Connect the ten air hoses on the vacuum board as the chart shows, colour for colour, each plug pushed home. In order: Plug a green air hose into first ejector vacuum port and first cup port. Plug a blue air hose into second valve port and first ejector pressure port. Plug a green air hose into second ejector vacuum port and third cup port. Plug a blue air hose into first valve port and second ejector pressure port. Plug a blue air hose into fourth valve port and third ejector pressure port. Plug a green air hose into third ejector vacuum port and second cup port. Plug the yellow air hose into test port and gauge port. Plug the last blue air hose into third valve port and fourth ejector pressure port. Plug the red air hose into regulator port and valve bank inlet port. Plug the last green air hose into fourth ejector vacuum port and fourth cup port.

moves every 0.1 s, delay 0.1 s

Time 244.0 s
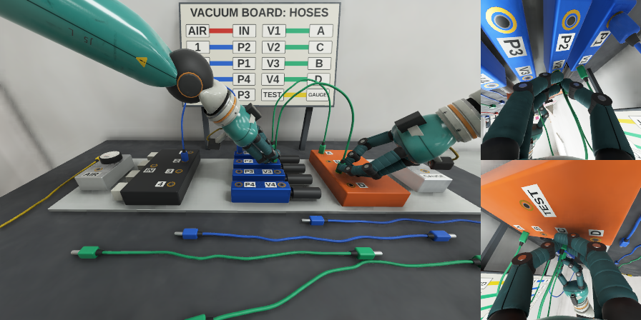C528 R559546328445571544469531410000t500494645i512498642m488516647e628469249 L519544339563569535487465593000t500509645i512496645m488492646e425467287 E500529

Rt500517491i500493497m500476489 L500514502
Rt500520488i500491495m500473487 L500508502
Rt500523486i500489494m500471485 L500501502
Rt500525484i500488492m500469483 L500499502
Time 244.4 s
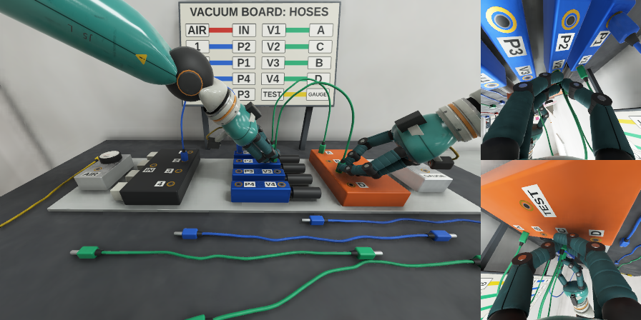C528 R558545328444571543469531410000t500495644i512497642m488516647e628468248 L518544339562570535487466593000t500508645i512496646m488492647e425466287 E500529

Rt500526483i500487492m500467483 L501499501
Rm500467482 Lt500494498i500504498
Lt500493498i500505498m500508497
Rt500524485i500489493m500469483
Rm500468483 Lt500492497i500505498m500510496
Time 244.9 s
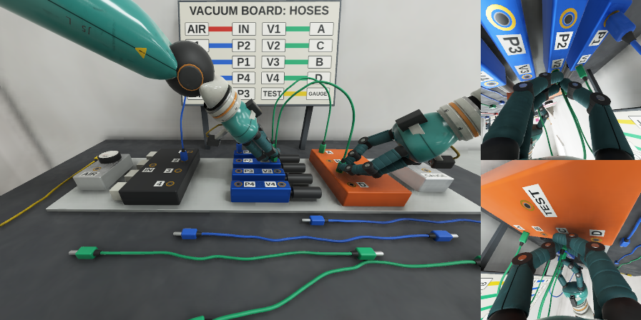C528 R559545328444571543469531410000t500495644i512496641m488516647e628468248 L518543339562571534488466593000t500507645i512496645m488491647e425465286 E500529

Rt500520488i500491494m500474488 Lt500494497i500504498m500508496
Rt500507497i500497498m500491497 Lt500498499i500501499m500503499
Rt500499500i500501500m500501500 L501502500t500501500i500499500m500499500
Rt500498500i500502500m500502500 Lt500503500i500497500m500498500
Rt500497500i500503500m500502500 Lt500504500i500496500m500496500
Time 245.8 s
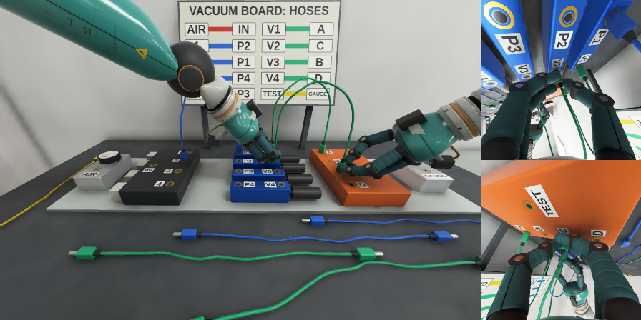C528 R559545328445571544469531410005t500489644i512502642m488522647e628468248 L519544339562571535487466593009t500514645i512490645m488485647e425465286 E500529

R516478486i500509503m500497500 L481479489t500502500i500496501
R518478483499499499500t500498500i500505501m500494500 L479478485499500501500
R518480480497496496500 L480480478497501505500e482473491
R516485477494493493500 L483486471494502509500i500499500e490469492
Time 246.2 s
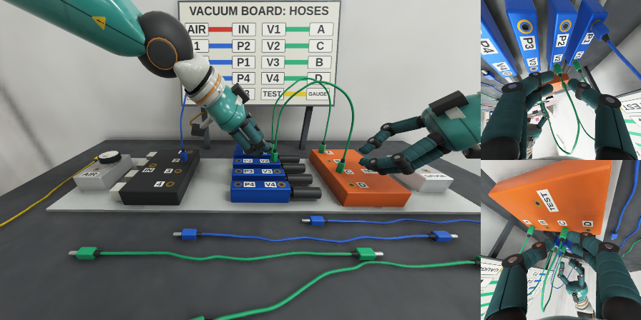C528 R566536321445572543470531410022t500481645i512518646m488521647e633461237 L510534333561572534488466593022t500520645i512482647m488480646e414455282 E500529

R511493480492491490500m500498500 L490495468492502513500m500501500
R506502483491490488500 L495504469491502515500
R503506485491489487500 L499507471491503515500
R503507485492489487500 L500508472491503515500
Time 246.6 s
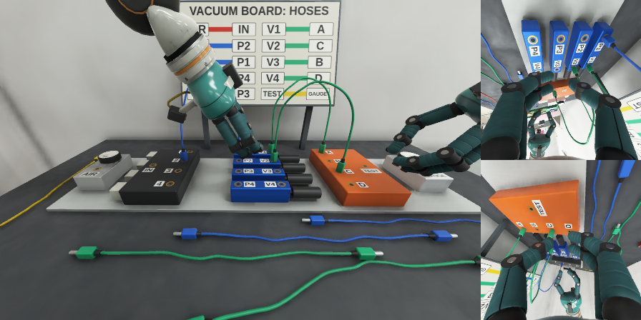C528 R571534313453584527487524404021t500480645i512519646m488519647e633457237 L505533320547585524496475597022t500520645i512481647m488481646e417447282 E500529

R503507485493489486500 L501508474491502516500
R503507485493489486500 L500508475492502516500
R503507485493489486500 L500508477492502516500
R503507485494489485500 L499508478492502516500
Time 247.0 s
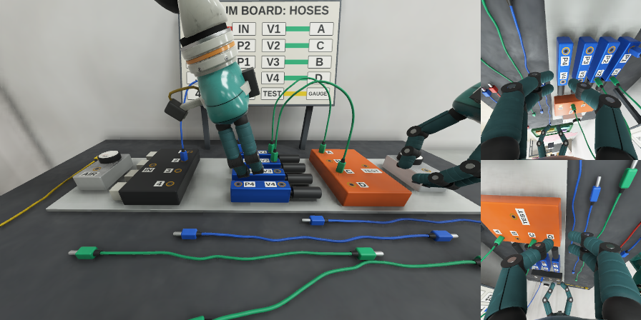C528 R573537306468594511507514401021t500480645i512519646m488519647e631456242 L505536309526596512504486599022t500520645i512481647m488481646e427444283 E500529

R503507485495489485500 L499508479492502516500
R503506486496490486500e492496513 L499508481493502514500
R502504492497494491500 L500505488496501509500
hold
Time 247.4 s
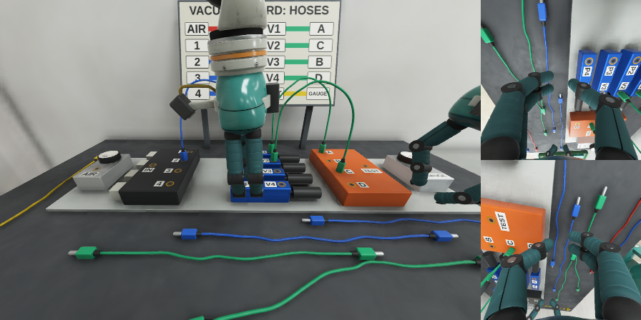C528 R574539300485599502522505403021t500480645i512519646m488519647e628455245 L504539301507600502509497600022t500520645i512481647m488481646e436443284 E500529

hold
hold
hold
B501496496
B504489490
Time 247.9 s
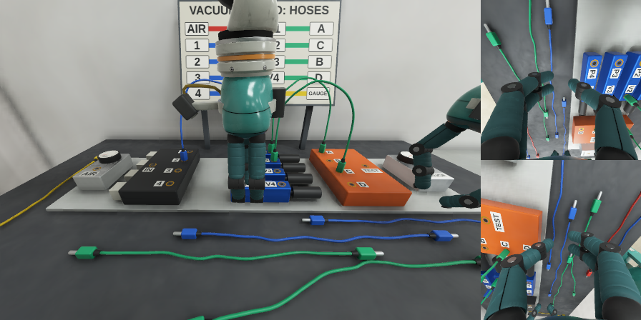C528 R575539299488599500524503403021t500480645i512519646m488519647e628455246 L504539300504600501509498600022t500520645i512481647m488481646e438443285 E500529

R502501500 B507482482
B509476476
B510471472
B510467469
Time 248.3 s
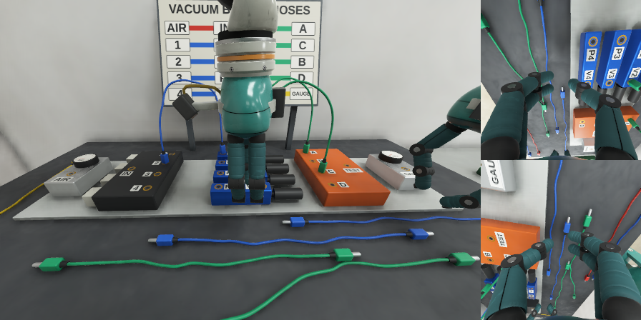C528 R575539299488599500524503403021t500480645i512519646m488519647e628455246 L504539300504600501509498600022t500520645i512481647m488481646e438443284 E500529

B511466467
B511467467
B510470470
B509474475
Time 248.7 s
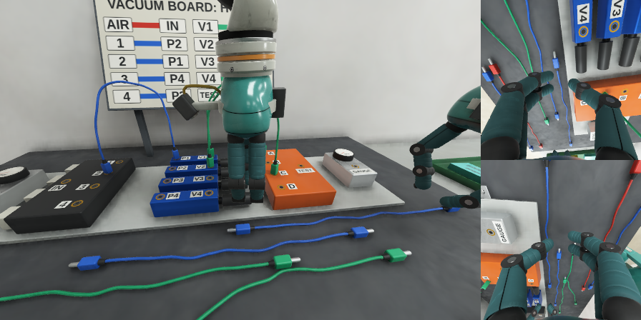C528 R575539299488599500524503403021t500480645i512519646m488519647e630455245 L504539300504600501509499600022t500520645i512481647m488481646e440443285 E500529

B507480480
B505486486
hold
hold
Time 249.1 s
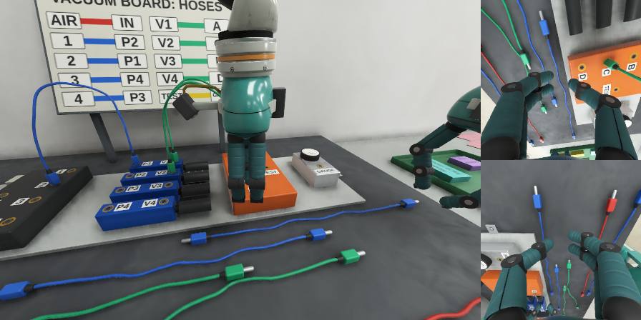C528 R575539299488599500524503403021t500480645i512519646m488519647e628455246 L503539300504600501509499600022t500520645i512481647m488481646e437443284 E500529

L498500499
hold
hold
hold
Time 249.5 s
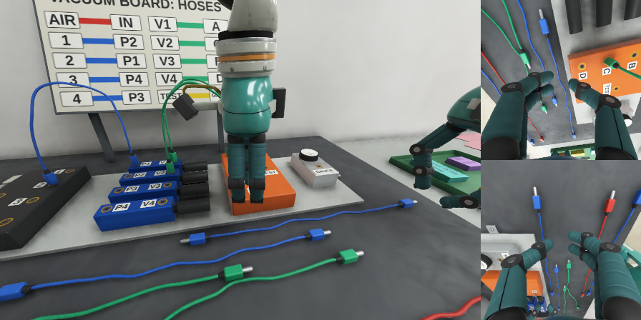C528 R575539299488599500524503403021t500480645i512519646m488519647e628455246 L504539299504600501509498600022t500520645i512481647m488481646e438443285 E500529

hold
hold
R501500496499495494500 L499500498498501505500
R503500493498490488500 L498501496495502510500
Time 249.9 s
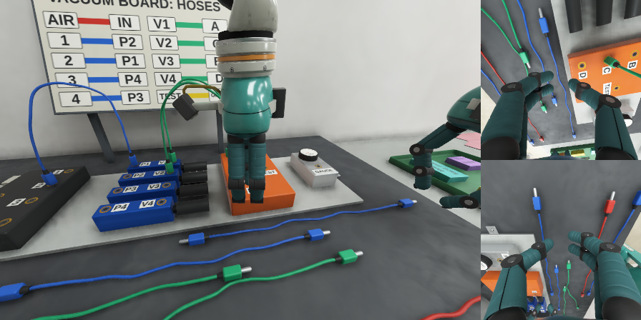C528 R575539299489599500524503403021t500480645i512519646m488519647e627455247 L503539299503600501509499600022t500520645i512481647m488481646e439443285 E500529

R503500492498487486500 L498502496494503511500
R502500491498487485500 L498502497495503511500
R502500491499488485500 L498501498495503512500
R502500492500488485500 L498501499495503512500
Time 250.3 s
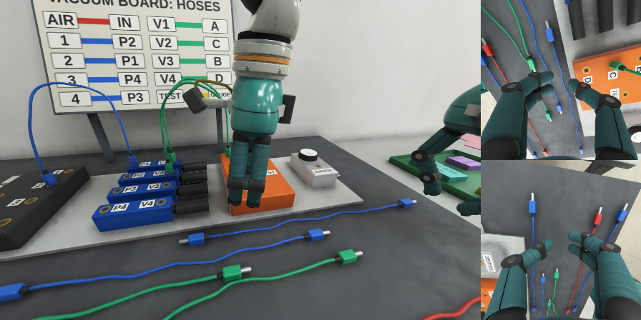C528 R576539295511599497541493409021t500480645i512519646m488519647e624455253 L502540298487599493513508599022t500520645i512481647m488481646e448446285 E500529

R502501492500487485500 L499502501495503512500
R502501492500487485500 L499503503496503512500
R501500492501488486500 L499503504496503512500
R501500492502489487500 L500502504496502512500
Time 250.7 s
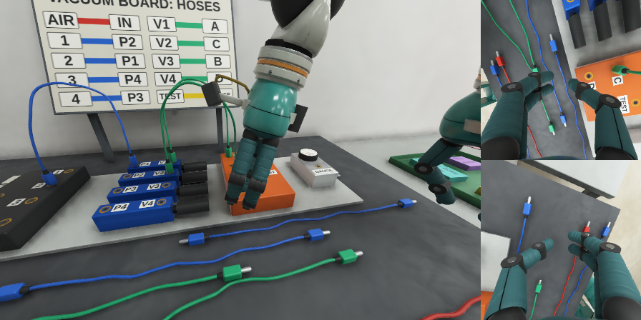C528 R578539292533595502555483418021t500480645i512519646m488519647e619455259 L501541298469594488515518597022t500520645i512481647m488481646e458450284 E500529

R501501495502493491500
L500500501500501503500
hold
L500500500500500500500
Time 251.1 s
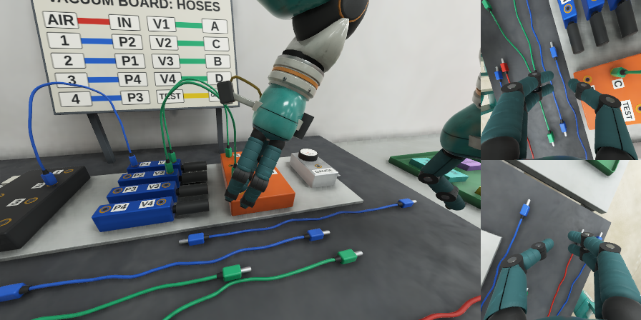C528 R578539291542591507559478423021t500480645i512519646m488519647e617455261 L501541299460591486515522597022t500520645i512481647m488481646e462452284 E500529

R500500500 L499501499500500501500
L490504495502501507500
L481507491504502514500
L477509490506501517500
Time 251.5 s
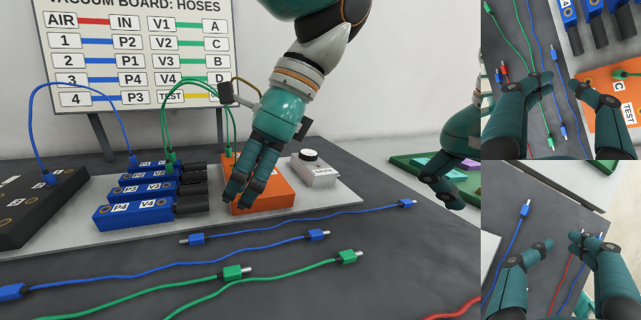C528 R578539291542591507559478422021t500480645i512519646m488519647e617455261 L498542298454588488514521597022t500520645i512481647m488481646e465452283 E500529

L475511490506501518500
L475514490506500518500
L477514490506500517500
L486509494504500510500
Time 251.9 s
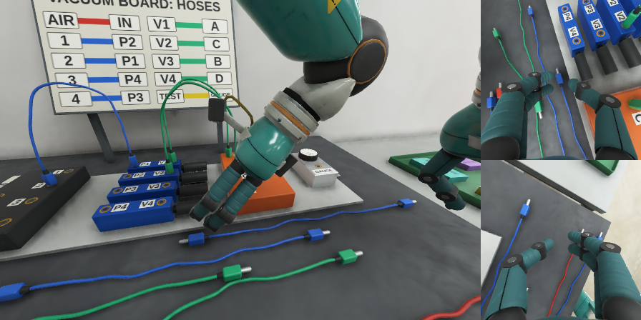C528 R578539291542591507559478422021t500480645i512519646m488519647e617455261 L486547294432573496510515598022t500520645i512481647m488481646e471456281 E500529

hold
hold
L500501500500500500500
L500502500
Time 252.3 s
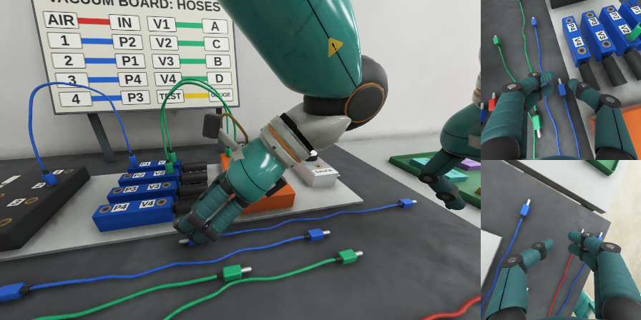C528 R578539291542591507559478422021t500480645i512519646m488519647e617455261 L484548293428569498510513599022t500520645i512481647m488481646e472457281 E500529

L502510500
L504518500500501500500
L503519500
L501516500t500496500i500504500m500504500
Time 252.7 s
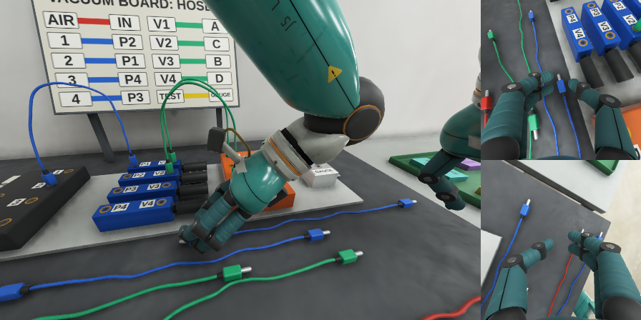C528 R578539291542591507559478422021t500480645i512519646m488519647e617455261 L485553293428569498510513599022t500520645i512481647m488481646e473460281 E500529

L500510501t500495500i500505500
L500505500t500495500i500505500m500504500
Lt500496500i500505500m500504500
L500502499t500495500i500505500m500504500
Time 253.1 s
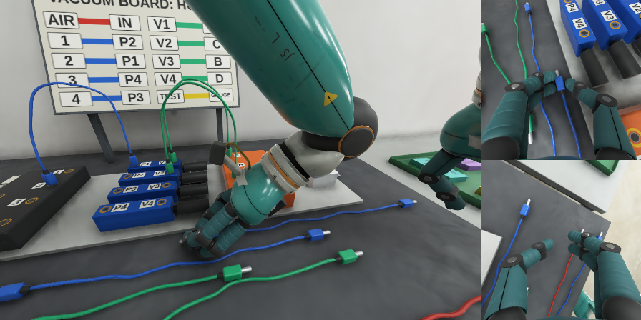C528 R578539291542591507559478422021t500480645i512519646m488519647e617455261 L485557293428570499510513599011t500514645i512486647m488486646e474464281 E500529

L501502500i500505500m500504500
Lt500498500i500505500m500505500
Lt500501500i500505500m500501500
Lt500499500i500503500
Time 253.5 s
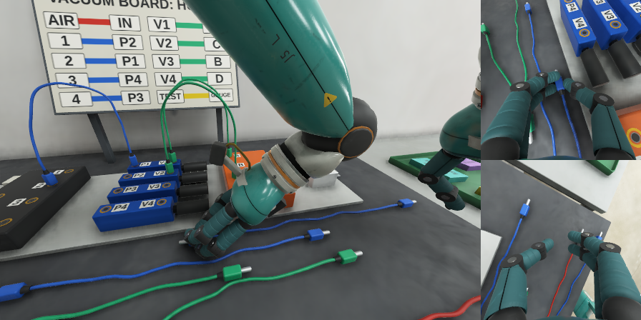C528 R578539291542591507559478422021t500480645i512519646m488519647e617456261 L485557293428569498510513599006t500512646i512492647m488487647e474464281 E500529

Lt500487494i500508496m500510496
Lt500475486i500517490m500520491
Lt500469480i500522486m500528486
Lt500473483i500517490m500529485
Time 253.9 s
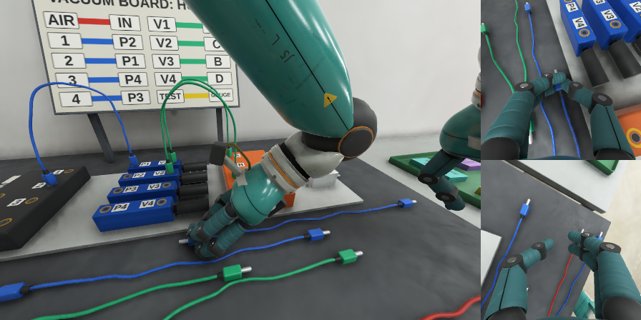C528 R578539291542591507559478422021t500480645i512519646m488519647e617456261 L485557293428569498510513599000t500507643i512501643m488486647e474464281 E500529

R500500502 L500501499t500475484
R501502509501500497500 L501494498499501496500m500530484
R502504516501500493500e486502514 L503487497498502492500
R501504521502500491500e481502518 L504484497498503487500t500478486i500512493m500529485
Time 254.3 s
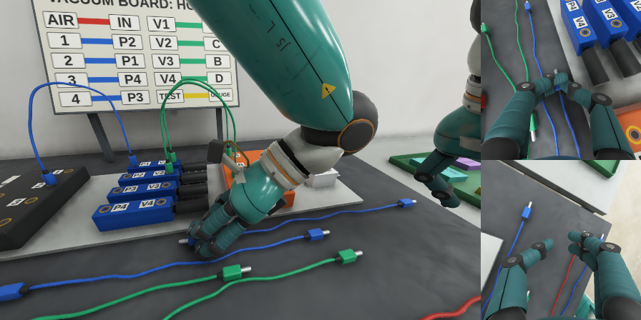C528 R579540294546589507558476422021t500480645i512519646m488519647e614456264 L485554293432573498513514598000t500506643i512502642m488486647e471460282 E500529

R501504523502499491500 L504488496498503483500t500483491i500508496m500525488
R502505522502499491500 L504491496497503481500t500488495i500504498m500520491
R502505522502500491500 L505491496497502481500t500490496i500502499m500519492
R502506522502500491500 L505492495497502482500t500490496m500518493
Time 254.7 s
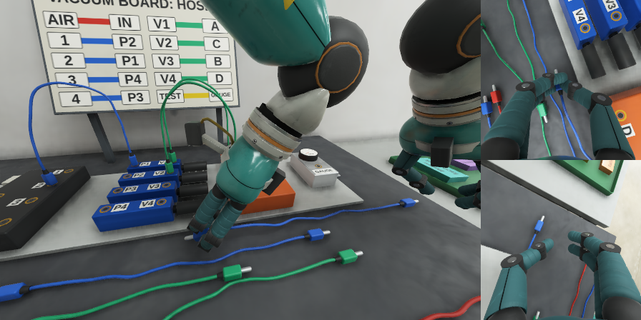C528 R580541304557581510555471422021t500480645i512519646m488519647e606459271 L488550291454589498520513597000t500507644i512501643m488486647e458450284 E500529

R502508522502499490500 L504492495497502482500i500502499m500517493
R502512523502499490500 L504491496497501481500t500490495
R502514521502500491500 L504491496497500482500e464490499
R501510514502500495500 L502494498498500489500
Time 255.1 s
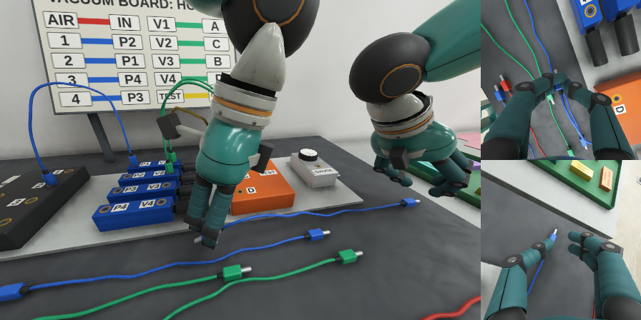C528 R581546314568572512550465421021t500480645i512519646m488519647e597464277 L491547289479598494525511596000t500507644i512501643m488486647e443445285 E500529

hold
hold
L500501500500500500500
hold
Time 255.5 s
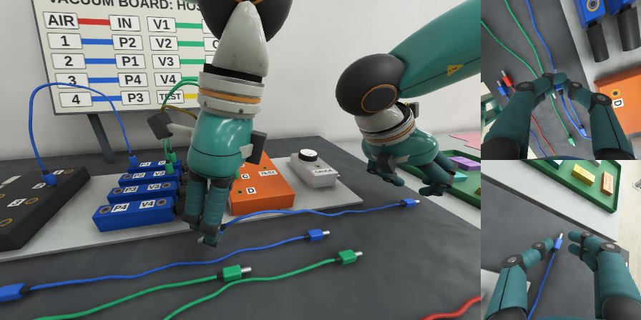C528 R581547315569571513550465421021t500480645i512519646m488519647e596465278 L491546288482598494526511596000t500507644i512501643m488486647e440445285 E500529

hold
L500500500
R501501500
R503510500500501499500
R505520499500502499500
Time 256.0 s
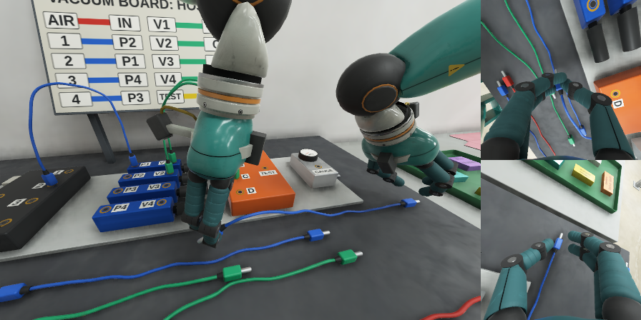C528 R581547315569571513550465421021t500480645i512519646m488519647e596466278 L491546288483598494526510596000t500507644i512501643m488486647e440445285 E500529

R504522499
R502518500500501500500t500503500i500497500m500497500 Lt500491496m500518492
R501512500t500505500i500496500m500495500
R500506500i500496500m500495500
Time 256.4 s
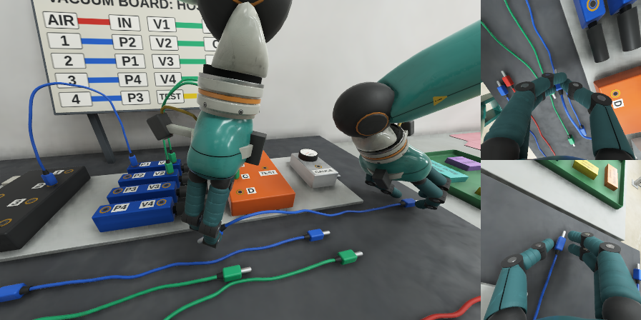C528 R583555315570570511548465420020t500481645i512518646m488518647e595471278 L491546288483598494526510596000t500508644i512501643m488486647e440445285 E500529

Rt500503501i500496500m500495500
R501505498t500503501i500496500m500495500
Rt500503501i500496500m500495500
Rt500497501i500496500m500500499
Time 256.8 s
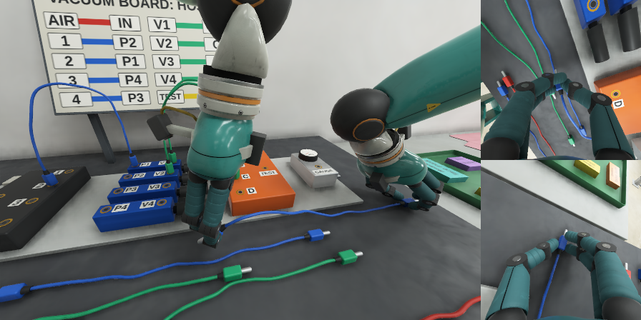C528 R583556316570570512548465419007t500489645i512513646m488514647e595472278 L491546288483598494526510596000t500508644i512501643m488486647e441445285 E500529

Ri500496500
Ri500496500m500499499
R501504498i500496500
Ri500495500m500499500
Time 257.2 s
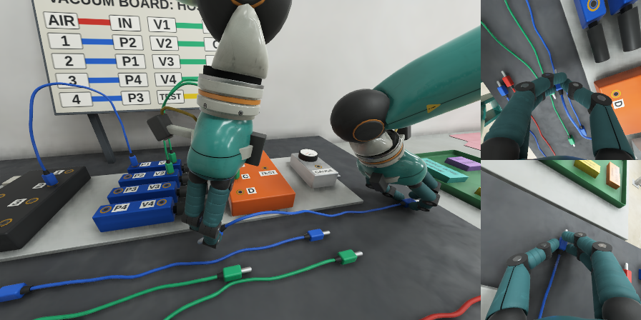C528 R583556316570570512548465419005t500489644i512508646m488515647e595472279 L491546288483598494526511596000t500508644i512501643m488486647e441445285 E500529

Rt500507497i500493497m500491497
R501504498499500501500t500520490i500485492m500482492
Rt500530482i500477486m500474487
Rt500528482m500476488
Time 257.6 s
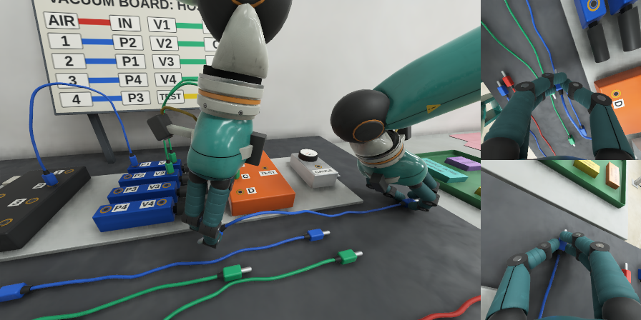C528 R583556315570570511548465419002t500490644i512506646m488512646e595472279 L491546288483598494526511596000t500508644i512501643m488486647e441445285 E500529

Rt500525483m500473486
R500497499499500502500t500524485i500486492m500471486
R499487498499500505500m500471485 Lm500519491
R497480499498500510500t500520488i500488493m500473486 L499499500
